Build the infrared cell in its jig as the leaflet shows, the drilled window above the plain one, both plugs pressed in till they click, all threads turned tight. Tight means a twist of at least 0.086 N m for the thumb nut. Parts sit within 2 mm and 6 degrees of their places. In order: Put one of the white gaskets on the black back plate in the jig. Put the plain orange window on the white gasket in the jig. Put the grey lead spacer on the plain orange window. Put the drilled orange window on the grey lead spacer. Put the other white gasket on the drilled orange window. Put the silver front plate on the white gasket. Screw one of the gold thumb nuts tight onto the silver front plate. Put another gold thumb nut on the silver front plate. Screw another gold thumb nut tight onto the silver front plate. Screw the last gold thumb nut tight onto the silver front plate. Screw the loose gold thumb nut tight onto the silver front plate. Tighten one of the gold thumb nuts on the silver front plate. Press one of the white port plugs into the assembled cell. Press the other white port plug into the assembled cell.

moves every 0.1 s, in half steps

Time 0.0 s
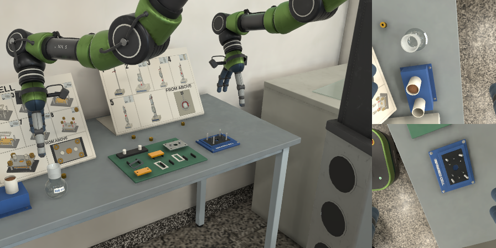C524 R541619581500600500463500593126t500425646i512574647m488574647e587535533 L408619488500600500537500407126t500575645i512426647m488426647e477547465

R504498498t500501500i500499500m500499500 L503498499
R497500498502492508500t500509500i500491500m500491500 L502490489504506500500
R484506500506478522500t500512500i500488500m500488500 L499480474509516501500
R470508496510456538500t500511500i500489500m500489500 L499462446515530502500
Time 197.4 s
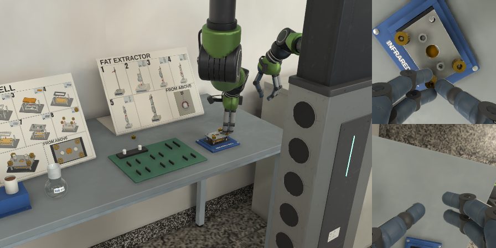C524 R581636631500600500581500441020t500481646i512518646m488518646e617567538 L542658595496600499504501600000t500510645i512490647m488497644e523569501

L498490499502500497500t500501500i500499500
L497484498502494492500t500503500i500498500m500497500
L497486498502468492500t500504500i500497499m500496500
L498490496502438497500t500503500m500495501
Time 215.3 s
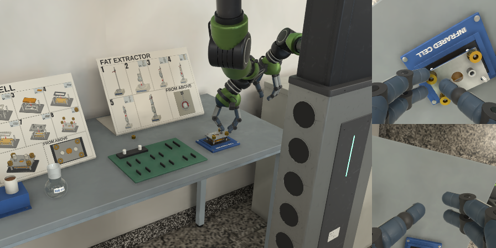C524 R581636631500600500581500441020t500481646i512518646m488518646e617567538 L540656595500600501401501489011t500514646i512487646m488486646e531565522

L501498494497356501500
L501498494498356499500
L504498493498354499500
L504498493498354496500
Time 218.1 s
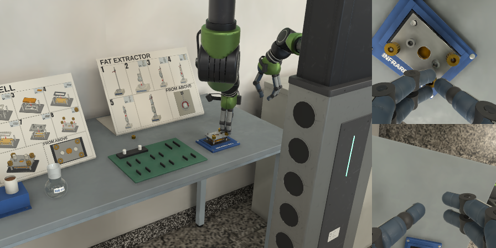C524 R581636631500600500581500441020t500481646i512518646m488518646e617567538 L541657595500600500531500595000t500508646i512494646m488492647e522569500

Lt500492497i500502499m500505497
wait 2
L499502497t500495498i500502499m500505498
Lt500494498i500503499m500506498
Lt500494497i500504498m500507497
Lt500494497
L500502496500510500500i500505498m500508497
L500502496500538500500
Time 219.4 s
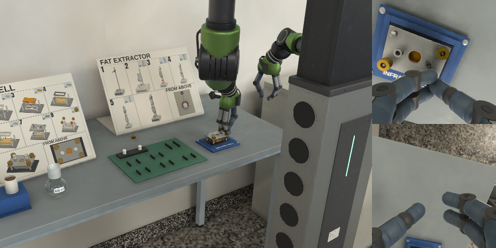C524 R581636631500600500581500441020t500481646i512518646m488518646e617567538 L542657595499600500570501571000t500504644i512495645m488494647e522569503

L503502495499636497500
L501502494499642497500
L500502496499644497500
L499502495499646497500
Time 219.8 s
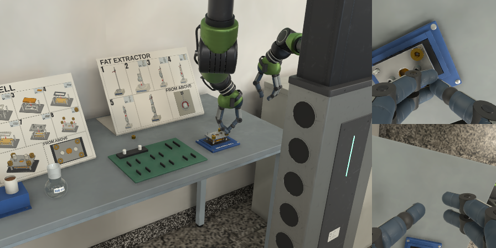C524 R581636631500600500581500441020t500481646i512518646m488518646e617567538 L542657595499600500600501498000t500504644i512495645m488494647e522567516

L499502495498646499500
L499502495498646499500
L498502496497646501500
L498502496498646499500
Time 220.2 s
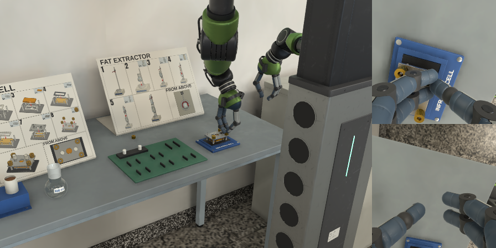C524 R581636631500600500581500441020t500481646i512518646m488518646e617567538 L542657594500600501564501423000t500504644i512496645m488494647e524562530

L497502498497646501500
L497502498497646501500
L497502498499646502500
L497502498500646500500
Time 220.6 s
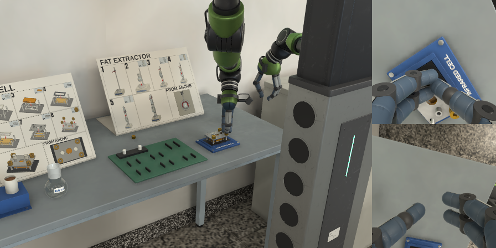C524 R581636631500600500581500441020t500481646i512518646m488518646e617567538 L541657594500600500483500401000t500504644i512496645m488494647e529559537

L497502501500646500500
L497502501500646500500
L499502502499646502500
L499502502499646502500
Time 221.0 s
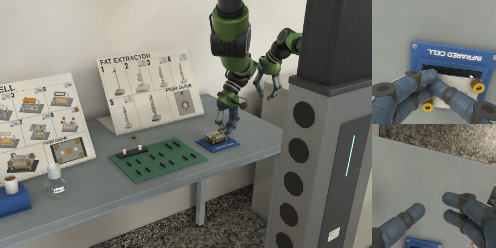C524 R581636631500600500581500441020t500481646i512518646m488518646e617567538 L540657594501600500414501448000t500504644i512496645m488494647e532562530

L501502503502646501500
L502502501502646501500
L502502501502646501500
L502502501502646501500
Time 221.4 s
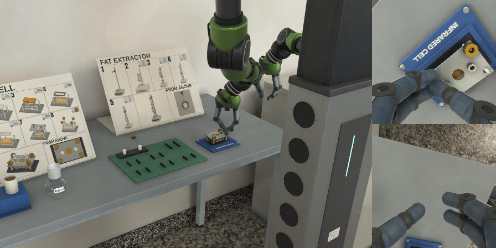C524 R581636631500600500581500441020t500481646i512518646m488518646e617567538 L540657595501600499402501520000t500504644i512496645m488494647e529566516

L503502499500646500500
L503502499501644498500
L503502499503630499500
L504502498503612499500
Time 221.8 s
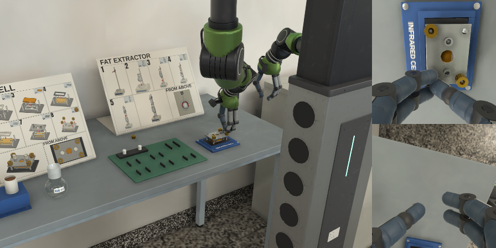C524 R581636631500600500581500441020t500481646i512518646m488518646e617567538 L541657595500600498459502591000t500504644i512496645m488494647e524569504

L504502498503596499500
L501502498503568499500
hold
hold
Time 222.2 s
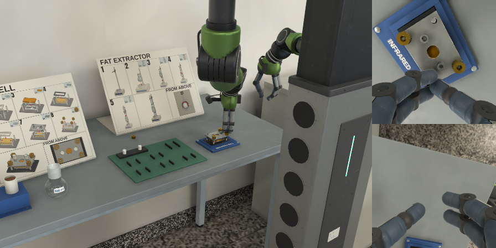C524 R581636631500600500581500441020t500481646i512518646m488518646e617567538 L541657595500600499502501600000t500504644i512496645m488494647e522569500

hold
hold
L501498498m500506497
L501494498t500498499i500500499m500503498
L501490498t500506500i500494500m500496499
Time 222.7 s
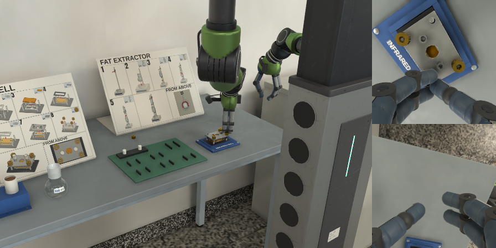C524 R581636631500600500581500441020t500481646i512518646m488518646e617567538 L541657595500600500503500600000t500504644i512496645m488494647e522569500

L501486498t500512502i500489501m500491500
L501486498t500513502i500489502m500490501
L499490497i500493501
Lm500497500
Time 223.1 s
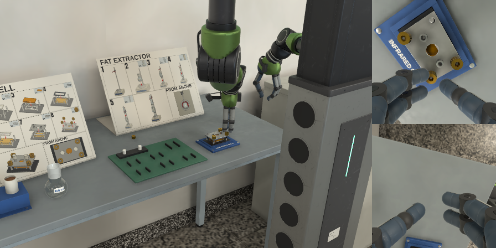C524 R581636631500600500581500441020t500481646i512518646m488518646e617567538 L541655596500600500504500600014t500516646i512485647m488485647e522569499

Lt500501500
hold
hold
L485484498500486500500t500502500i500498500m500498500
L465468500500470500500
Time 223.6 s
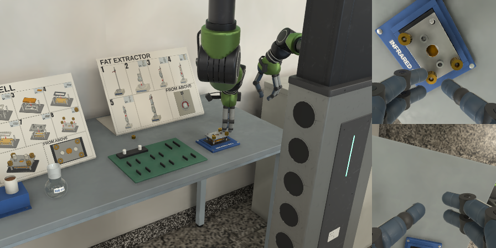C524 R581636631500600500581500441020t500481646i512518646m488518646e617567538 L541655595500600500503500600016t500517646i512484646m488484647e522569499

L429466502502458501500m500498500
L397476504500454500500
L376488505500454500500
L366494506500456500500
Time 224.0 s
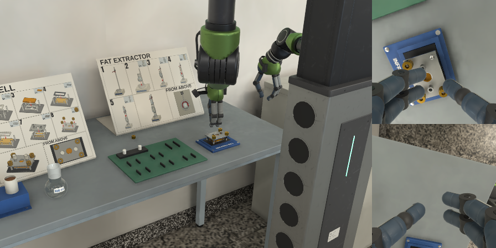C524 R581636631500600500581500441020t500481646i512518646m488518646e617567538 L525650596501600500476500597020t500519646i512482646m488482647e521569497

L364498505501456503500
L361498506501454503500
L363498507501454503500
L361498506501454503500
